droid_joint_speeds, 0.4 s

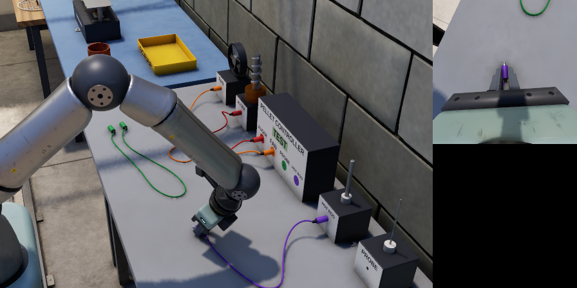R joints 14 42 2 98 23 63 -147, 512 -23 17, -25 43 -87, 87 50 0, 13. Torso joints 473. Base. Camera 184 -965 925, 30 77 -56, 93 -36 1

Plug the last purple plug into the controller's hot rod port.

[0.02, -0.24, -0.03, 0.11, 0.23, -0.03, 0.40, 1.00, 0.000, 0.000, 0.000, 0.000]
